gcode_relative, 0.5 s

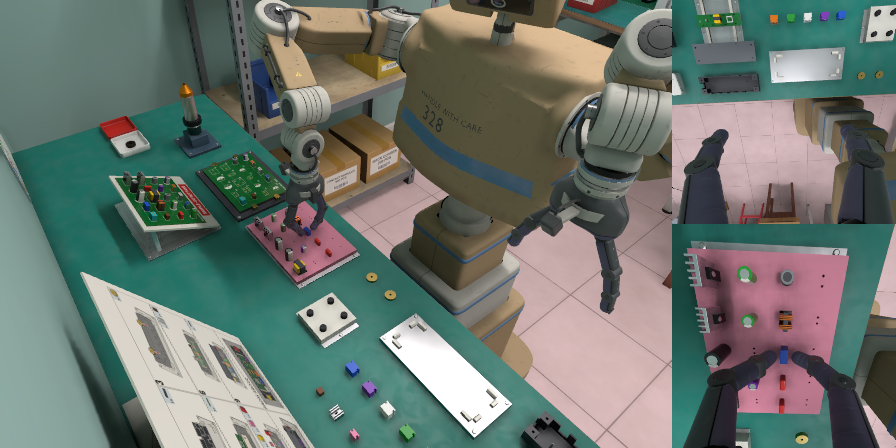R 369 -155 34, 0 0 -100, -100 -1 0, 16, tips 0 -17 146, 0 17 147. L 274 351 291, 0 0 -100, 0 -100 0, 126, tips 0 75 146, 0 -74 147. Base. Camera 785 528 787, -43 -59 -68, -81 59 0

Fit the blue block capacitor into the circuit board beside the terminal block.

T1 G91 G1 X0.1 Y-1.0 Z-1.9 A0.0 B0.0 C0.0 S16.9
